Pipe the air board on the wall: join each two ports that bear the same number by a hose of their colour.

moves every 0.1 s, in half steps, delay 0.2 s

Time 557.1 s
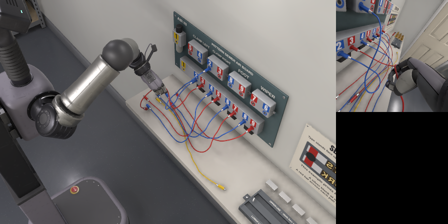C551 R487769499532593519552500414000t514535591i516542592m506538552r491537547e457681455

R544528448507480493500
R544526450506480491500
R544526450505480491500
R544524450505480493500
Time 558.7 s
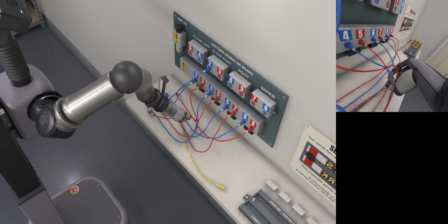C551 R506780477533587537574500433000t514535591i516542592m506538552r491537547e466682435

R500512502t498478501i497524500m500498507
Rt498478500i497523500m500499505r500498506
R498504500t499485499m500500505r500499504
Rm500500504r500499503
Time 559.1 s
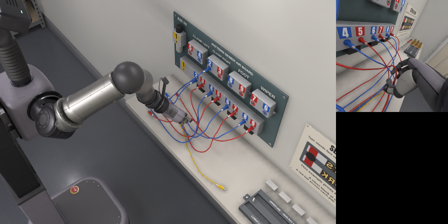C551 R507782477533587537574500433013t513522592i514559592m506536558r491535551e466684435

Rt501497499
Rr500500501
hold
hold
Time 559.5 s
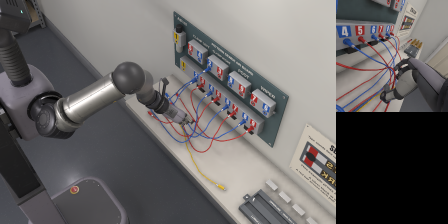C551 R506783477533587537574500433028t513511590i513568591m506536563r491534555e467684436

R498496500
R493484497
R489472494
R484458491
R482452489
R482450489
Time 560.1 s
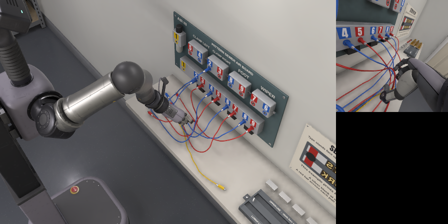C551 R506781476533587537574500433028t513511590i513568591m506536563r491534556e466683435

R482456489
R486470492
hold
hold
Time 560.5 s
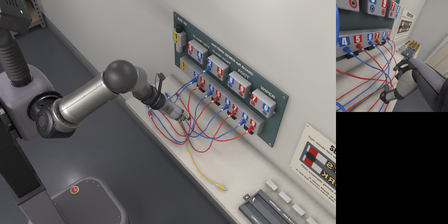C551 R503772474533587537574500433028t513511590i513568591m506536563r491534556e461676429

hold
hold
hold
R490496500500496498500t501505500i501494500
